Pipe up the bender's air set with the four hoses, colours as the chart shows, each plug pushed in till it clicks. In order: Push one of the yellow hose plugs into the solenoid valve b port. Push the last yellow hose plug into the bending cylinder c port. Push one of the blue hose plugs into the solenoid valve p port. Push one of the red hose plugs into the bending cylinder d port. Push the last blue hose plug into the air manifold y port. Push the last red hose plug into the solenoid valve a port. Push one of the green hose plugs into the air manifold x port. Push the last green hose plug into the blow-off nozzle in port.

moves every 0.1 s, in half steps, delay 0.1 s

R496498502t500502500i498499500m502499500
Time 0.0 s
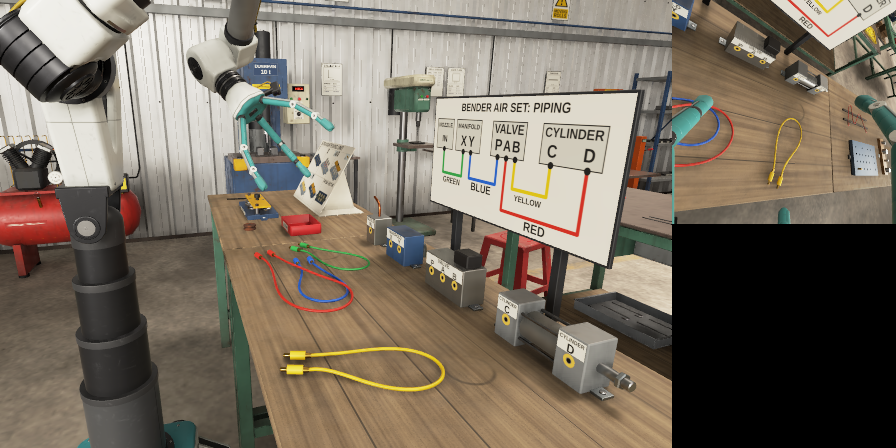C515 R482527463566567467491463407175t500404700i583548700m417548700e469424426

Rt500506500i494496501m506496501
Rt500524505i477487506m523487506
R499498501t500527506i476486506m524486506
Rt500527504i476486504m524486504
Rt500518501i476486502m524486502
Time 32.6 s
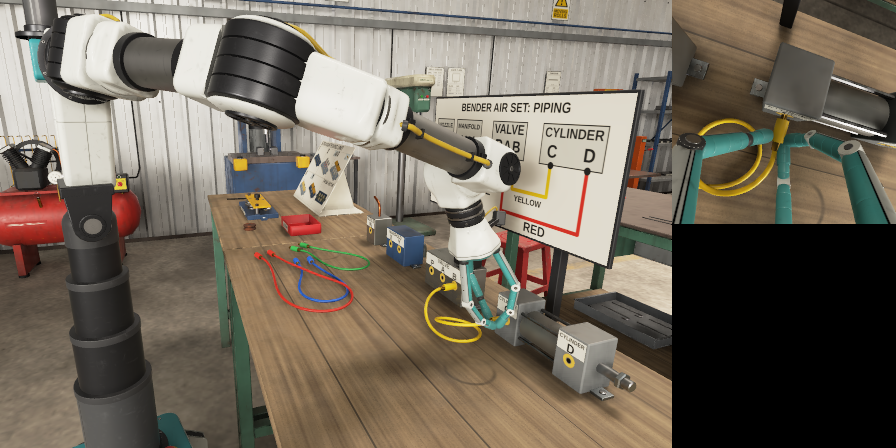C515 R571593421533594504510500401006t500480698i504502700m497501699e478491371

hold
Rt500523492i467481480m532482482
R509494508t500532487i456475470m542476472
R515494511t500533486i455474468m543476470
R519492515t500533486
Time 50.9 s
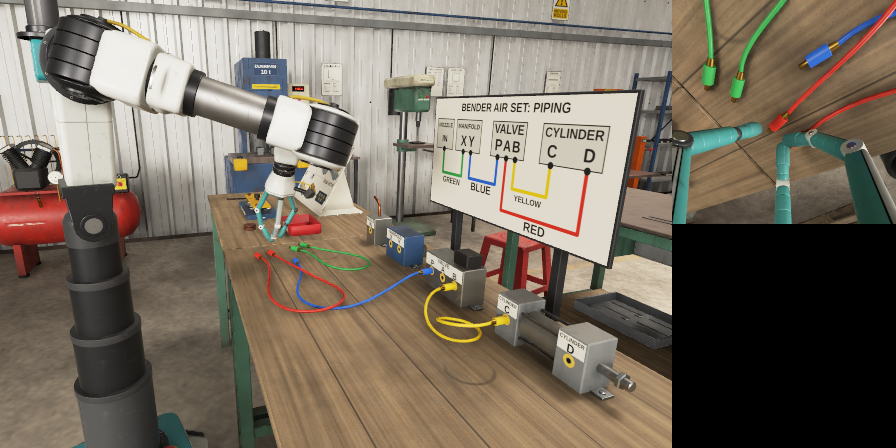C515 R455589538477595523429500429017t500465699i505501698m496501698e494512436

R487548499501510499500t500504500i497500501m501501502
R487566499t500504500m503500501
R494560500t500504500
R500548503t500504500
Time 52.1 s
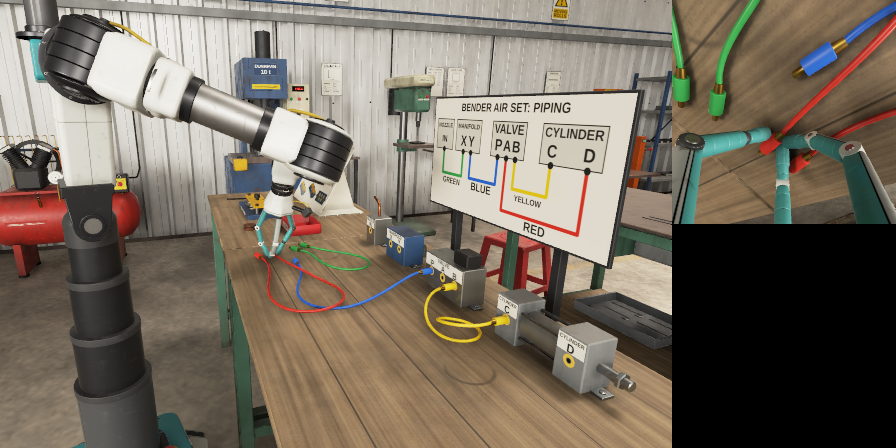C515 R454602539478594525426501432010t500476699i503503699m494502701e491518436

R497504497t500521493i474484486m530484483
R497488497m530485484
R500466494500502500500
R517442472497508500500
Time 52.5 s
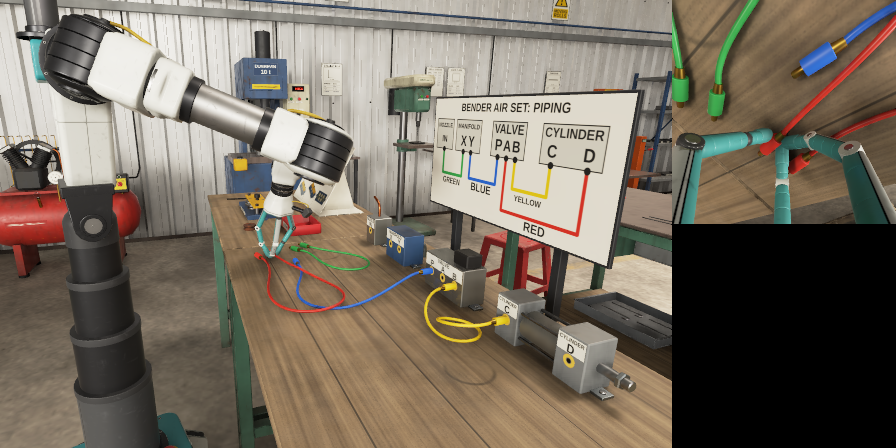C515 R454602538478594525426501432006t500479698i502501698m495500700e491518436

R538428446496516499500t500512497i483490492m522490490
R563432409493522499500
R581446382493528499500e509448371
R593460369492534500500e498450358
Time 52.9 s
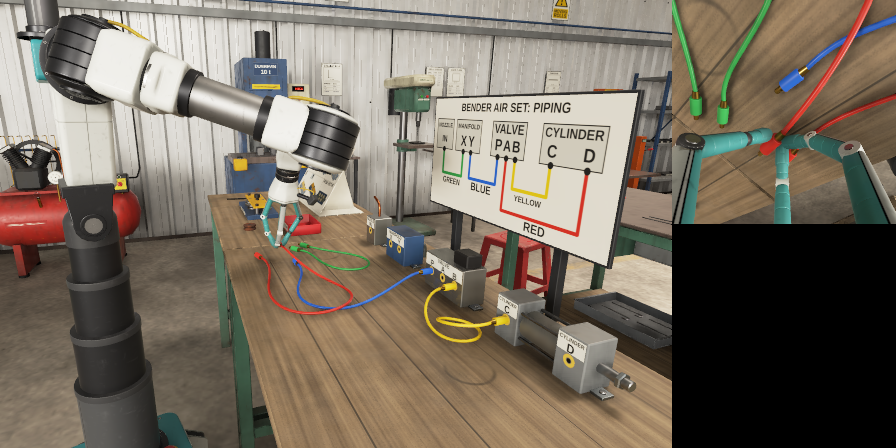C515 R461591529481595525420500440007t500478698i502501698m495500700e494512427

R596470363490538499500e488450358
R596474366490542499500
R596478366491544498500
R595482367491548498500
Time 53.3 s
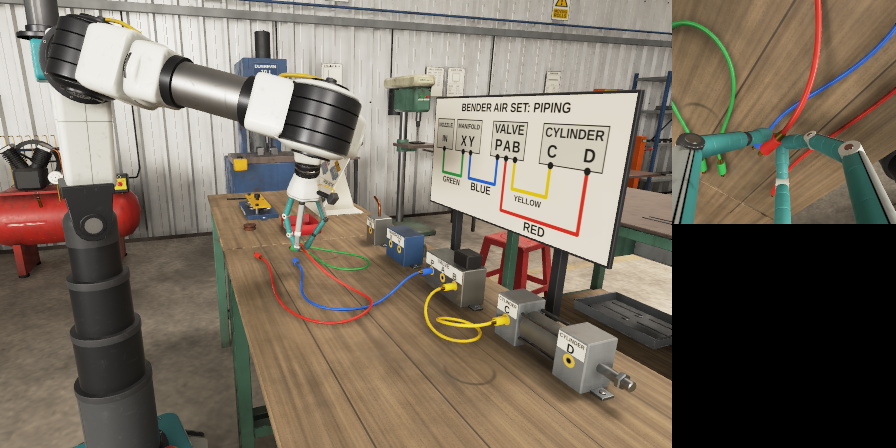C515 R479586505487596524409498459007t500478698i502501698m495500700e493504403

R595484367493550496500
R595486367493552496500
R596486369494552497500
R596488369496552496500
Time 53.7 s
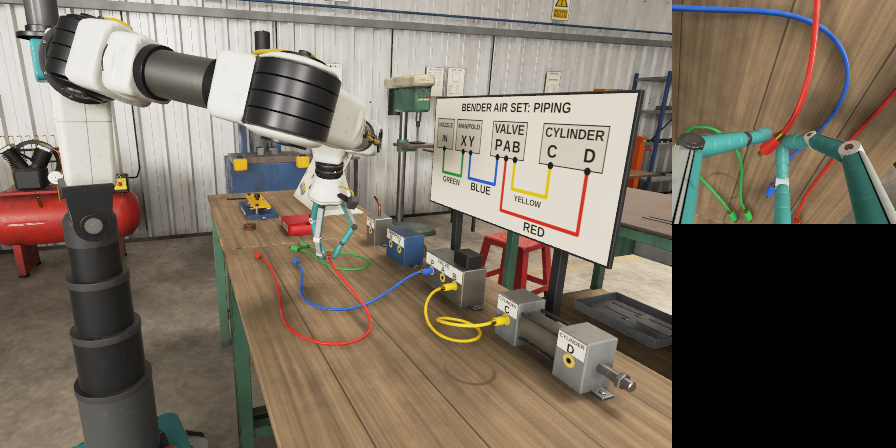C515 R496584482496597523401498488007t500478698i503501698m495500700e485498382

R595490370496554496500
R595492370497554495500
R595492370498554496500
R596494369500554494500
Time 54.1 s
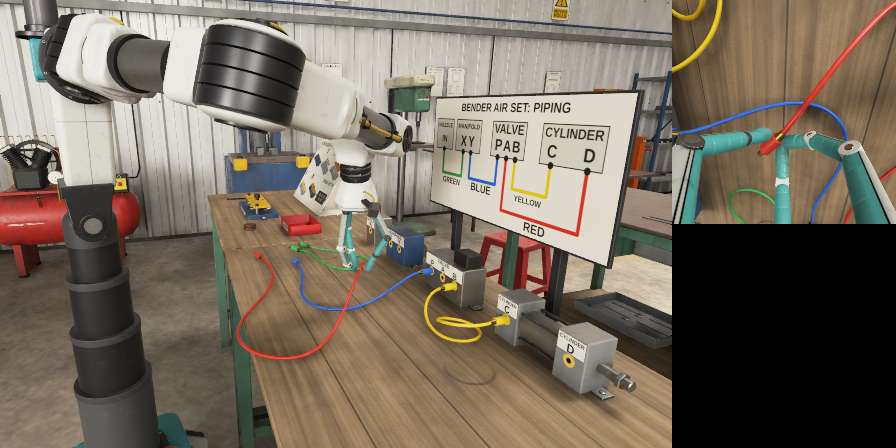C515 R513582460504598521402500519007t500478698i503501698m495500700e476492367

R598494370503554494500
R598496370503552494500
R598498370503550494500
R599500369505548494500
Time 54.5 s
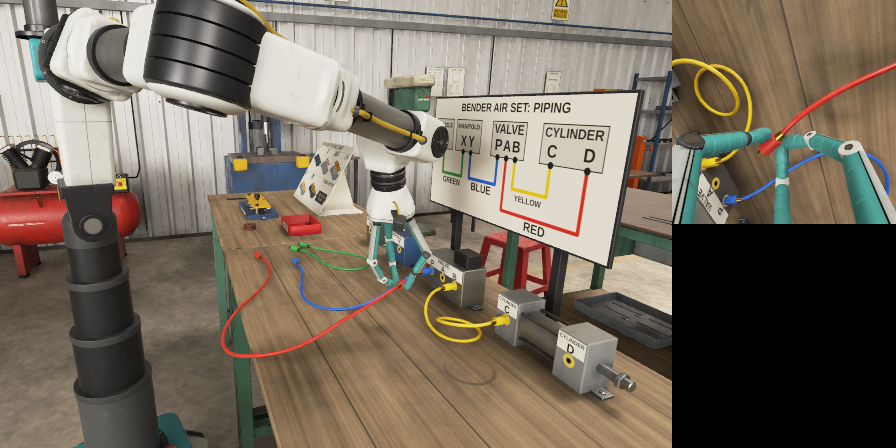C515 R531582437513597519413502549007t500478698i502501698m495500700e467487358

R602500368505548494500
R603502367505546494500
R605504371505542494500
R606510372505538494500
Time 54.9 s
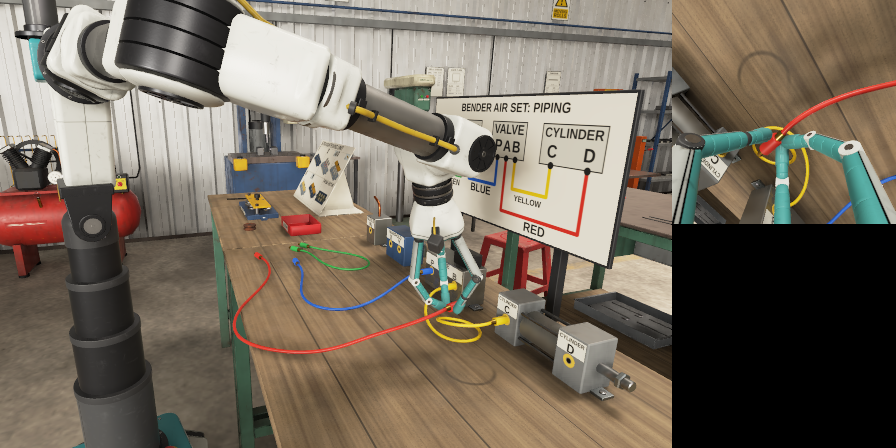C515 R549583415520596518430502571007t500478698i502501698m495500700e463485354

R607516378507534493500
R602530395505530494500t500515495i480488490m524488488e537528533
R593540420505524494500t500517494i477487488m527487486
R571542456501516496500t500520494i475485487m530485484
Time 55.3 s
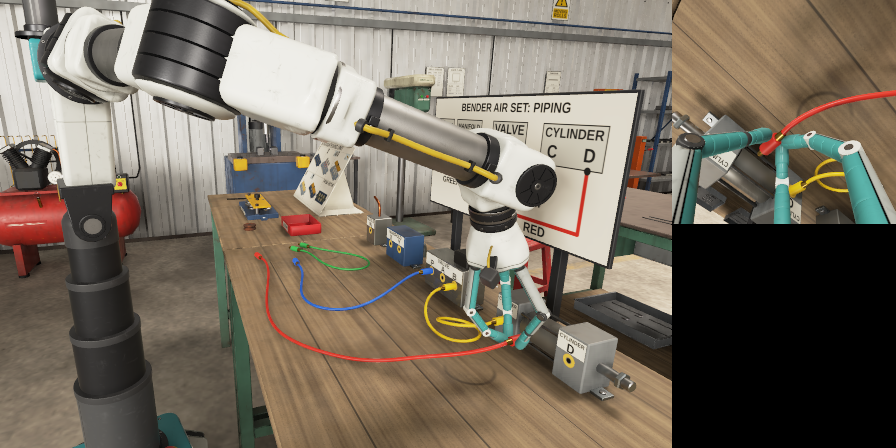C515 R568587394526595517445500583007t500479698i502501698m495500700e466488357

R545538486500508497500t500519494
R517524502
R504510504t500515495i479487489m526488487
Rt500512497i483490492m522490490
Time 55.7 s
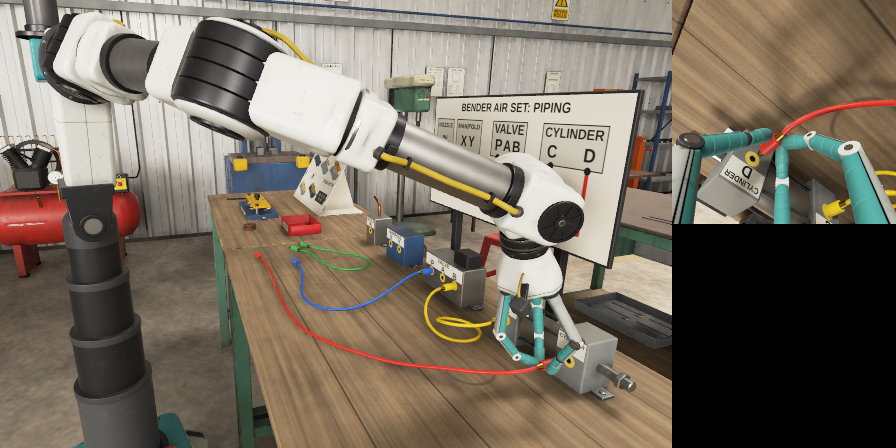C515 R576593391528595517449500586006t500479698i502502698m495500700e472493363

hold
hold
hold
hold
R495494503
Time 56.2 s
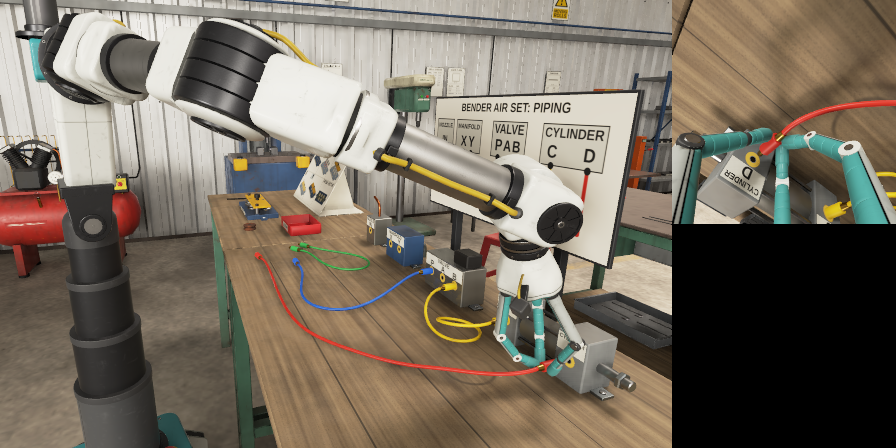C515 R576594391528595516449500586007t500479698i502502698m495501700e472493364

hold
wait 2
R500494500
R506494500501500499500
R510494504
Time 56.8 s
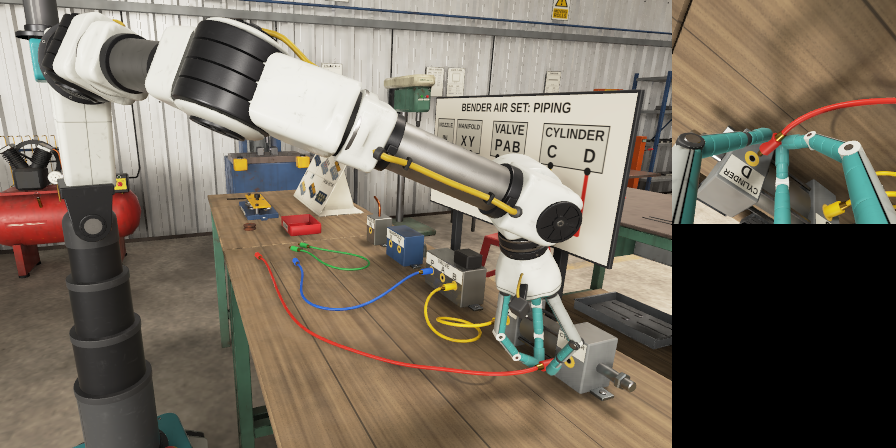C515 R576593391528595516449500586007t500479698i502502698m495501700e472493363

R512496505
R512496508
R513496509
R513494509
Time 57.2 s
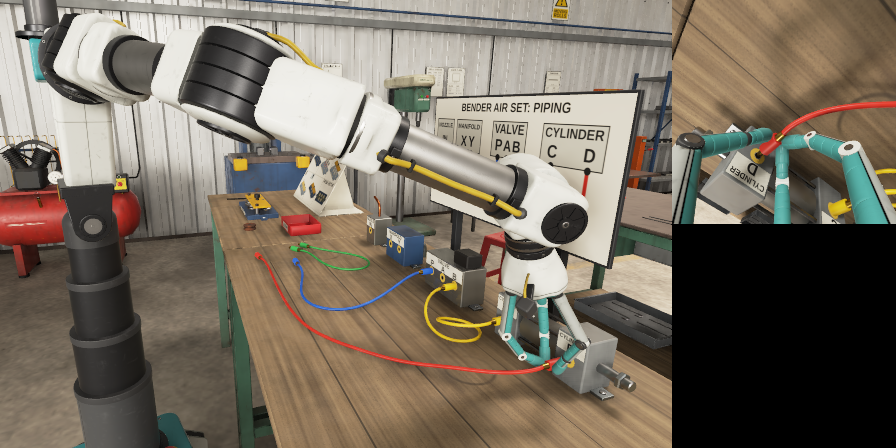C515 R579593391529594517449500586007t500479698i502502698m495501700e473494365

R513494509
hold
R506494508t500515496i479488490m524488488
Rt500517495i477486488m526486486
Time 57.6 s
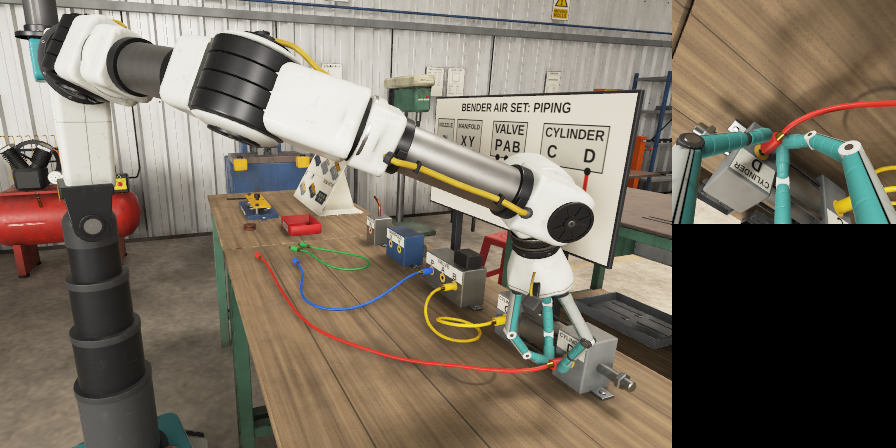C515 R581593392528594517449500586007t500479698i503502699m496501700e475495367

Rt500519494i474485486m529485484
hold
hold
R506494508t500523492i469482482m533482480
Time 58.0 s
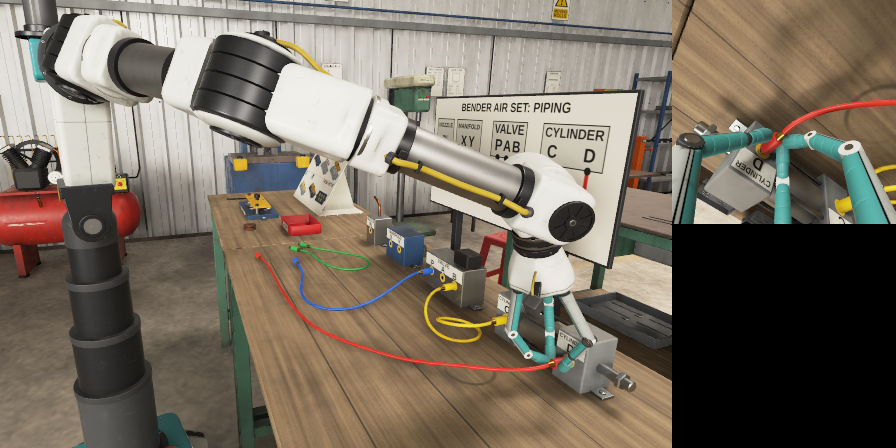C515 R581593392528594517449500586006t500479698i503502698m496501700e476495368

R512494514t500533487i459476473m544476470
R519494517t500534486i458475471m545475468
R524494519i457475470m545475468
R528492523
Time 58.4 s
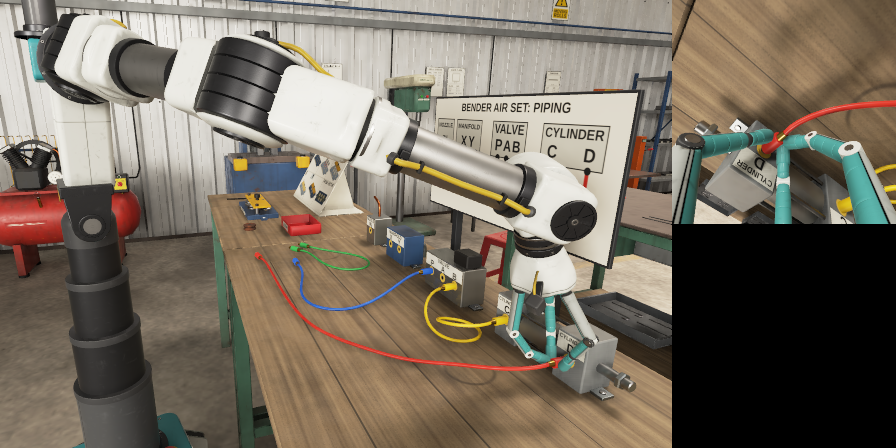C515 R582593392528595516450500586005t500481697i503503698m497501700e477496369

R530492524m545474468
R525492523
R521490522
Ri456473470
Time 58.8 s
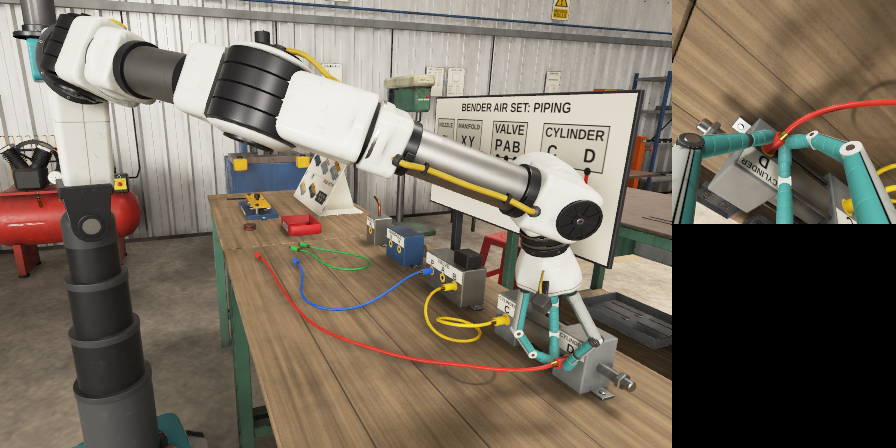C515 R584593392527595516450500587005t500482696i504504699m498502700e479497372

hold
hold
R502494513t500527490i460476475m538476474
R487496502t500523492i464478479m534479478
R479496497t500521493i467480481m531481480
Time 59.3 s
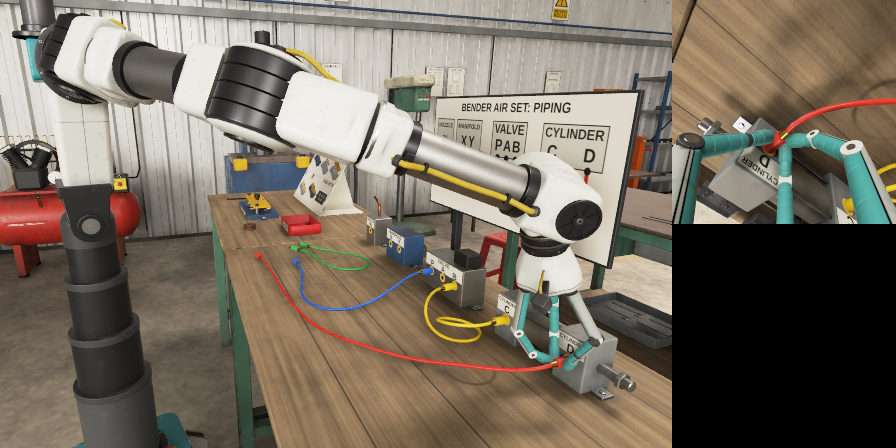C515 R584593393528595516450500587005t500481696i505503699m499502699e478497372

R476498494t500520494i470482483m529482482
Rt500519495i472483485m528484484
R481498497t500516496i476486488m526486486
R484496497t500519495i476485487m528486485
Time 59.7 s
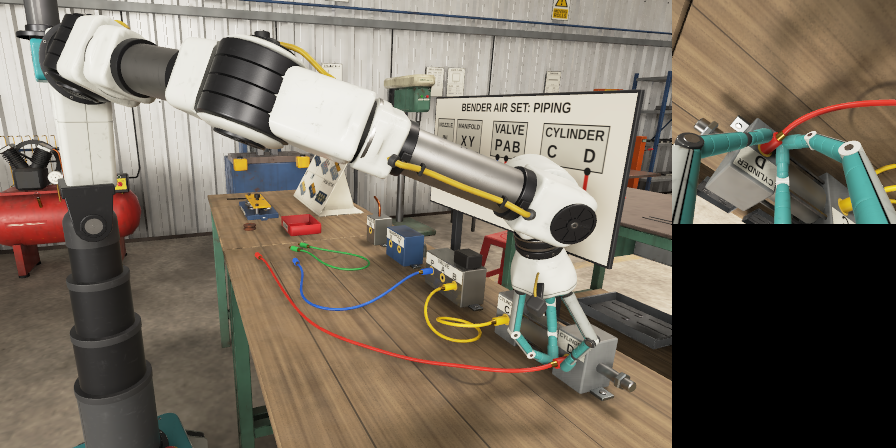C515 R583593393529594517449500586006t500479698i502502698m496500700e476496368

Rt500519495
Rt500519494i477487488m528487485
Rt500492500i499499498m502502498
Rt500493500
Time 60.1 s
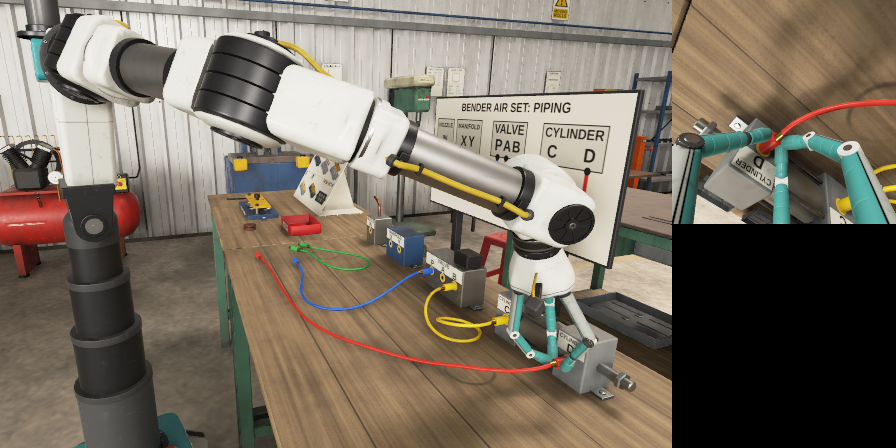C515 R582593393529594517449500586007t500478698i501501698m495499700e475495367

Rt500492500m504502498
Rt500491501m506499497
hold
Rm506498497
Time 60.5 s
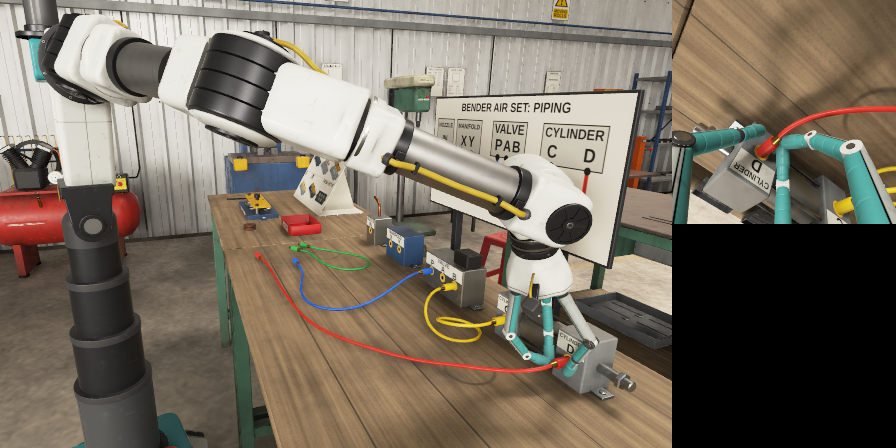C515 R581593392529594517449500586015t500468698i503501697m493502700e475495367

Rm506498497
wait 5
R497496500
hold
hold
hold
R492480500
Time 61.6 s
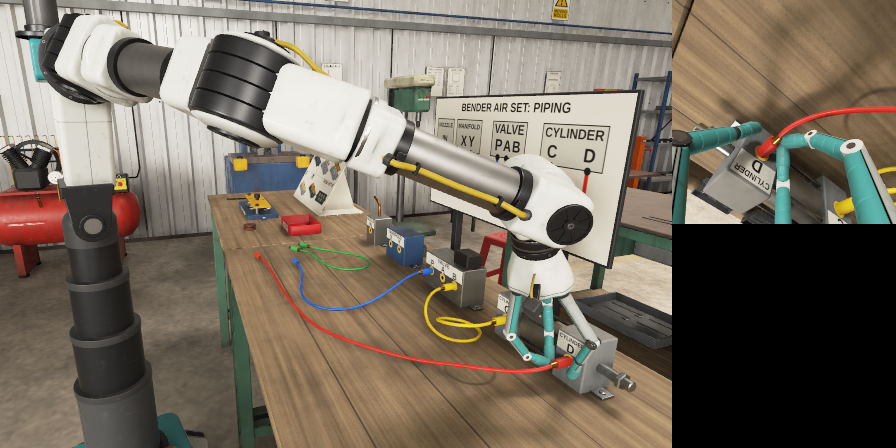C515 R581593392529594517449500586018t500464699i504501697m494502698e475495367

R480460504
R460438523497494500500
R435428552496486502500
R411434587495478503500
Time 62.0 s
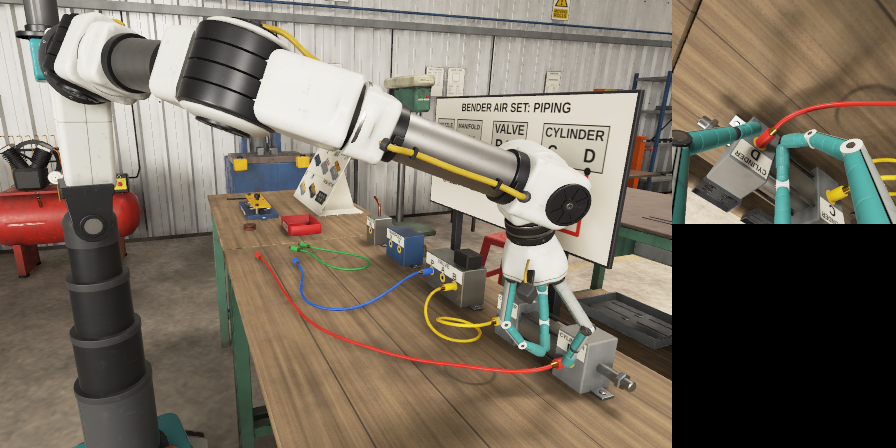C515 R577587393529594517448501585018t500464699i504500697m494501698e473492364

R396448611496472504500
R388464625495464506500
R385474631495460506500
R388482634495456506500
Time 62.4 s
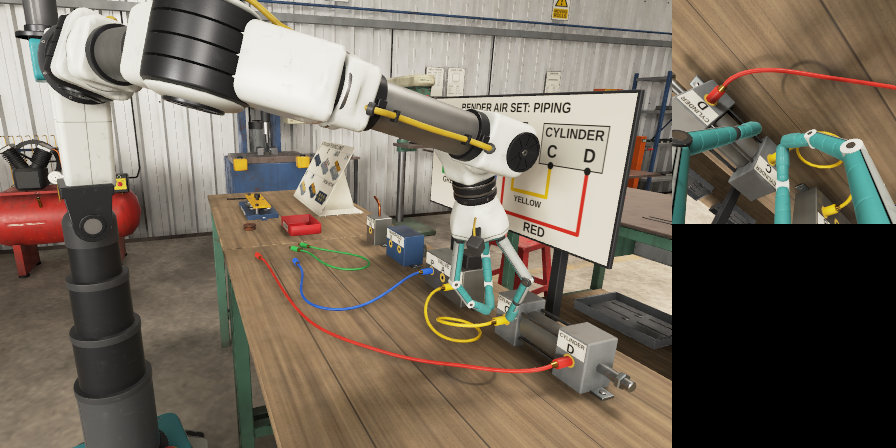C515 R560579411524595518434503575018t500464699i504500697m494501698e467487357

R390484635495454506500
R390488632496450507500
R391490631497450506500
R392494629497448506500e530506527
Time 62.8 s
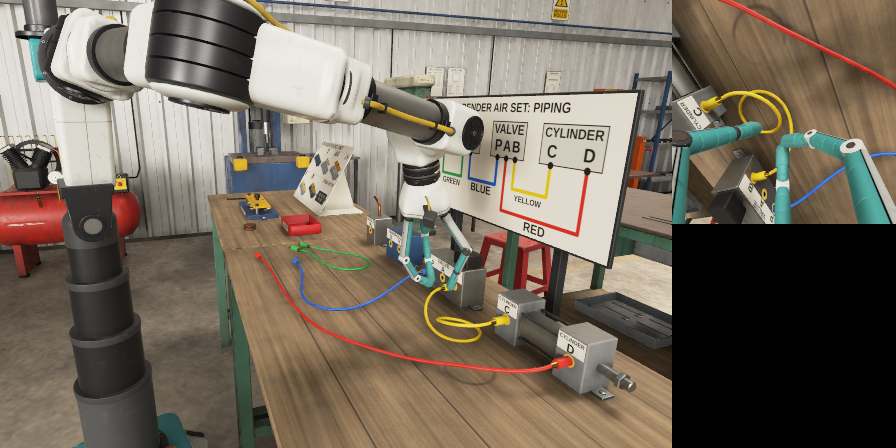C515 R541577434516597520416503555018t500464699i504500697m494501698e467487358

R394496630499446504500e535510536
R395496632499446504500
R394500630500446506500
R394502630502446504500
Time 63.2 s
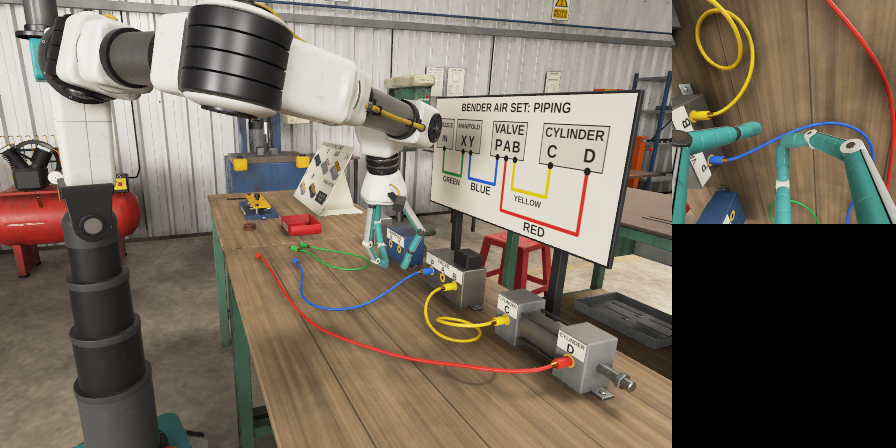C515 R523577457507597523403501526018t500464699i504500697m494501698e473488364

R394504630504446504500
R392504632506448503500
R392506632506450503500e548526578
R392510632506452503500e549526589
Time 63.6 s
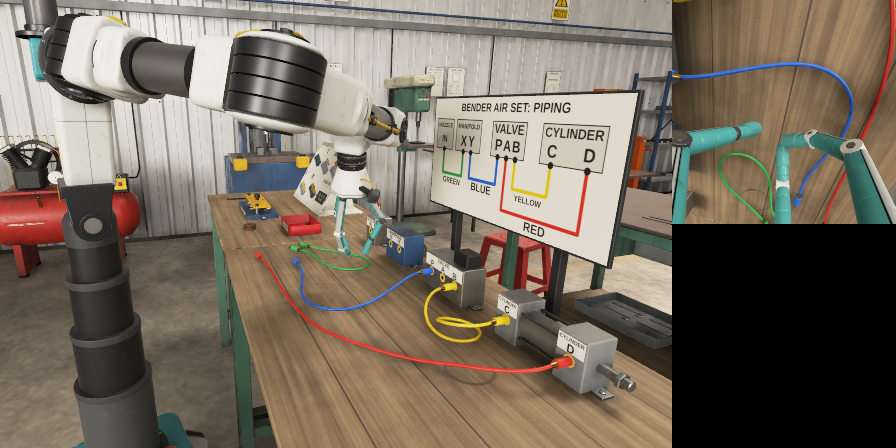C515 R505578479498597525400499495018t500464699i504500697m494501698e481493375

R392512632507452501500
R392518632507456501500
R392522632507460501500
R400532623507468501500
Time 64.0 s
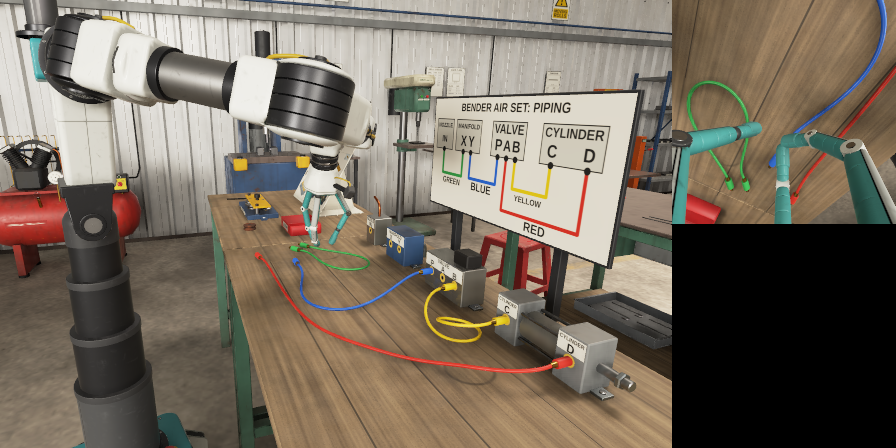C515 R487581502490596527405499468018t500464699i504500697m494501698e490498392

R412538607507474501500e520538598
R437540573506482500500
R463536542506488500500
R484524518503494500500
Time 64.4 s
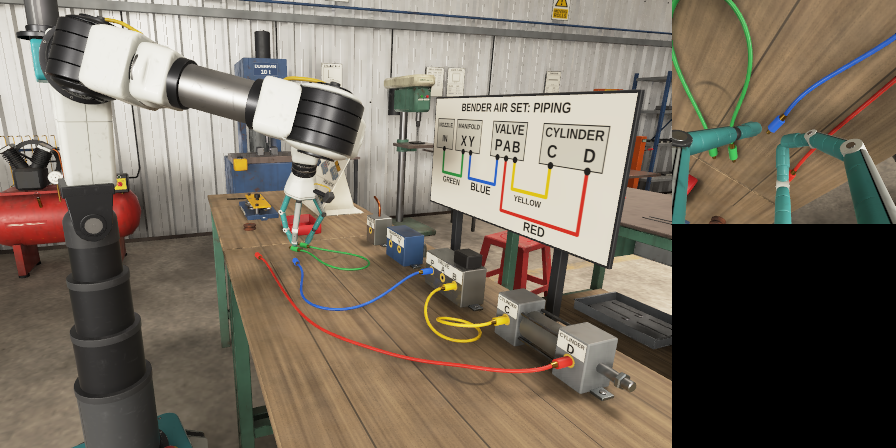C515 R473587519485595528411500454018t500464699i504500697m494501698e494505410

R493512505
hold
hold
hold
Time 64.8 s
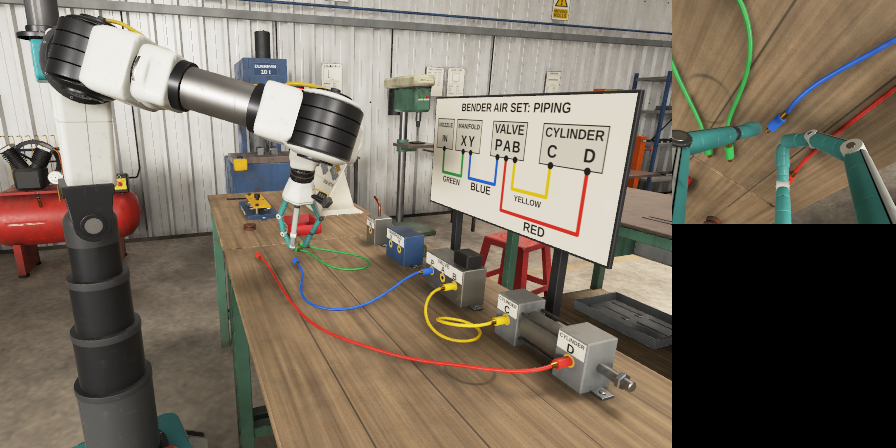C515 R472590520485595529412500452018t500464699i504500697m494501698e494507412

R495522503501504499500t500502500i501503502m500502501
R492546506501508499500t500504500i499501502m502500501
R493562505m503500501
R497558503500506500500t500504500i497499500m504498500
R501546501t500504501
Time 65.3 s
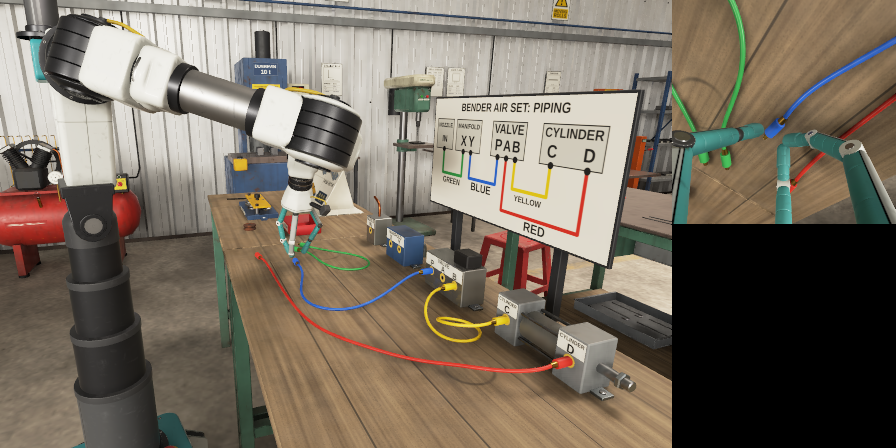C515 R471596521486594530411501455017t500468699i505502700m494503700e493510413

R501532501t500504501
R501518501t500505500
R499508501t500506499
Rt500505500
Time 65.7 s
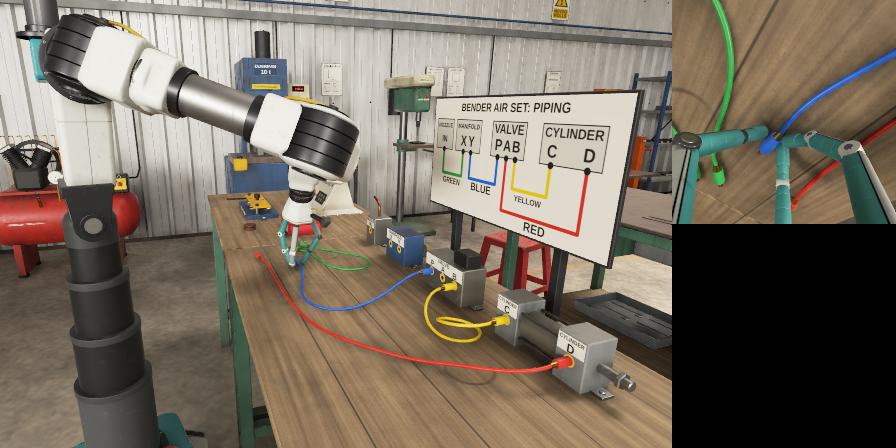C515 R472602521486594530410501456012t500473700i503502699m494502700e492513414

Rt500504500
Rt500504500
Rt500501500
Rt500507498i492495496m513494494
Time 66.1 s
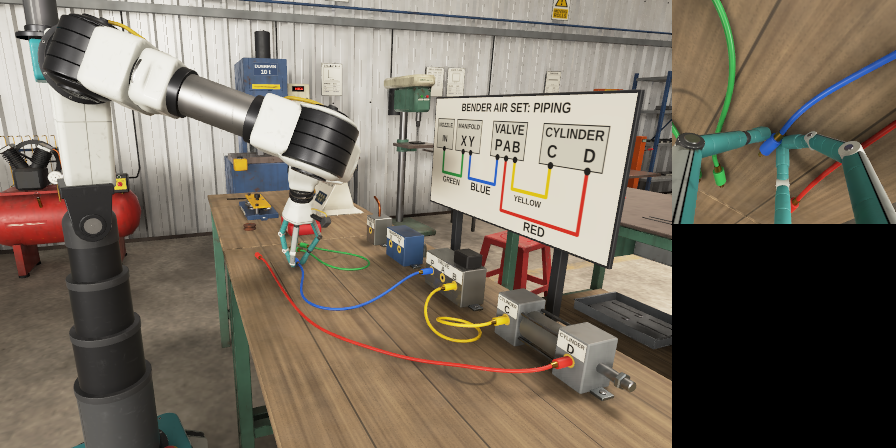C515 R472602521487594530410501456010t500476699i503502699m493502701e492513414

R494504500t500516495i482489491m523489489
R496488499t500522493i474485486m531484484
R497466497499502501500m530485484
R513432501497512500500i475486487
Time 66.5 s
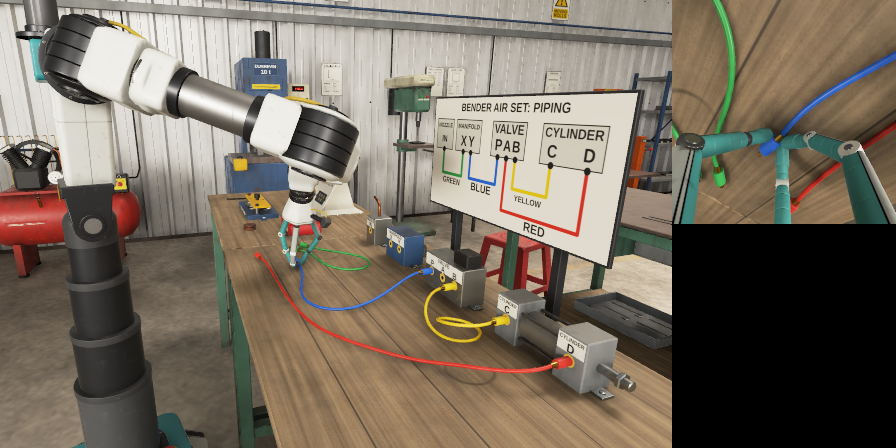C515 R472602521486594530410501456006t500479698i502501698m495501700e492513414

R534410501494528500500t500512497i483490492m522490490
R560412502489550501500e514450496
R578428503487568499500
R585450504487582499500t500513496
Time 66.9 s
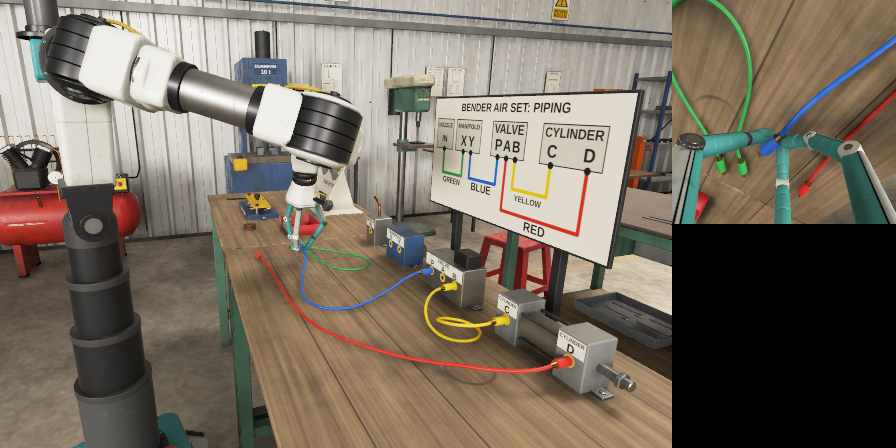C515 R477590521490595529405500469007t500479698i502501698m495501700e494507413

R584466503490588499500t500515495i480489490m524488488
R581476503493590496500t500518494i477487488m527486486
R582482504496592496500t500515496i480489490m524488488
R582488504500592494500t500513496i481489491m523489489
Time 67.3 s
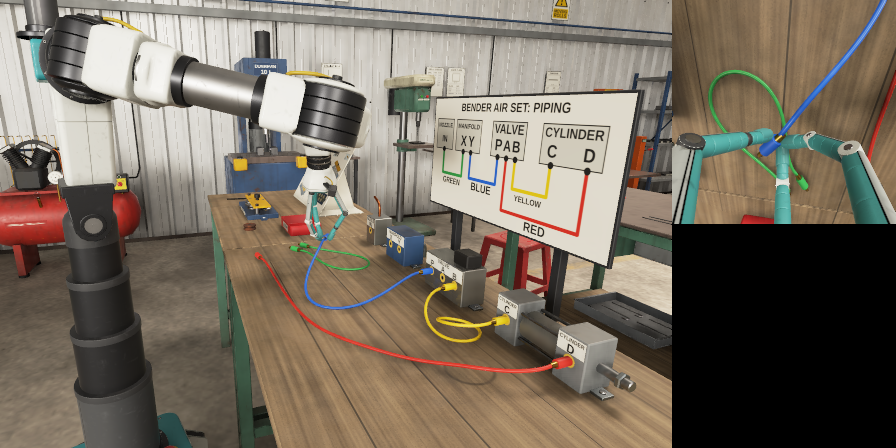C515 R493583521504597524402499518006t500479698i502501698m495501700e496502415

R587494505503590494500t500512497i483490492m522489490e504494520
R594502506505588491500e503500521
R602512509508582491500e501504525
R604534513508568491500e499516531
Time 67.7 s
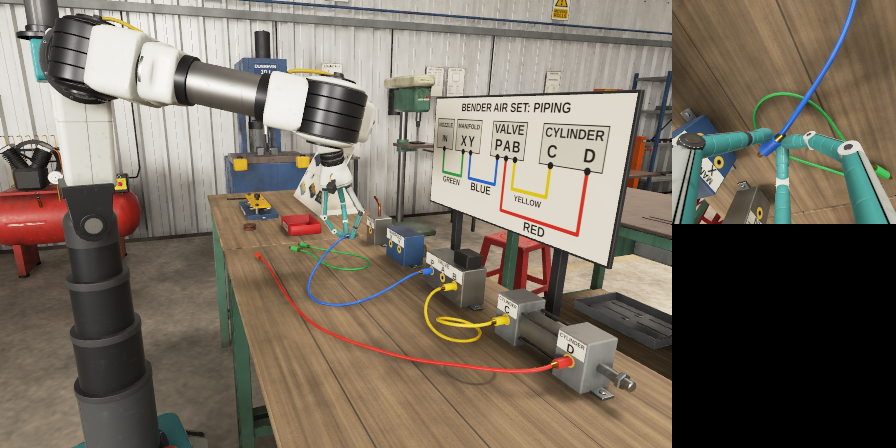C515 R509582521518596519424501565007t500479698i502501698m495501700e496501419

R597552515507550493500
R573556514505530494500t500515496i480489490m524488488
R546546512t500517495i477487488m527486486
R520526507t500520494i475486487m530485484
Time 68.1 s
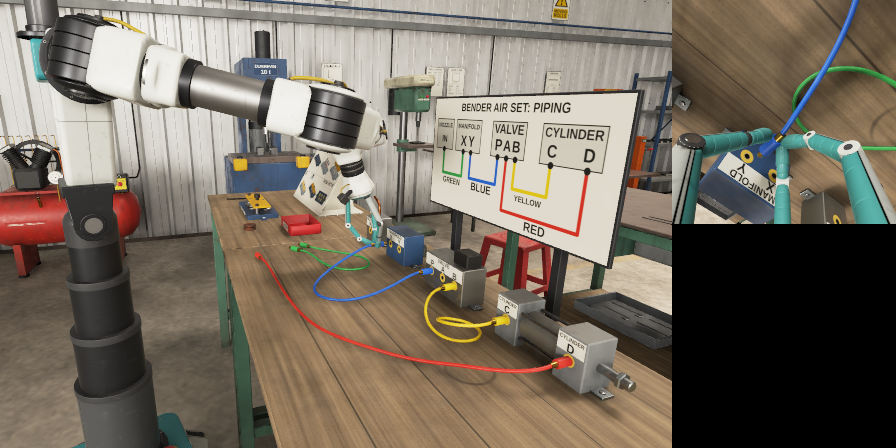C515 R527590523527595515451501587007t500479698i502501698m495501700e496505425

Rt500513496i483490491m522490489
Ri483490492
R497498500
hold
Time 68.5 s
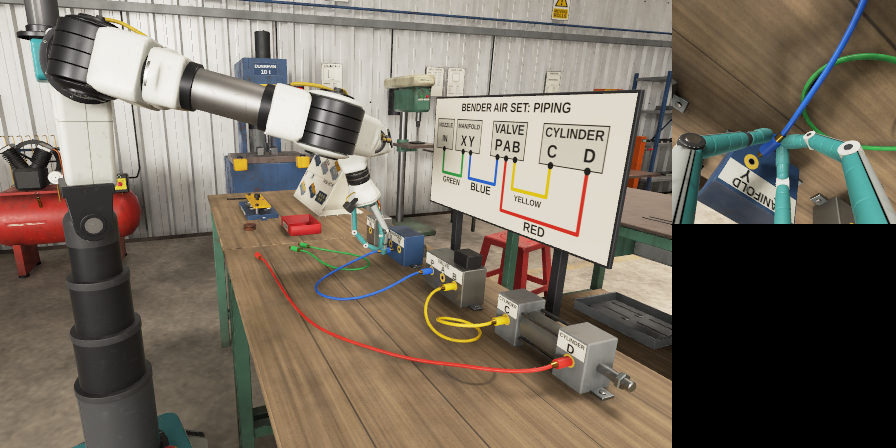C515 R530593524529595515452500588006t500479698i502501698m495501700e495506427

hold
R504496501
R513496504
R517496505
R516498506
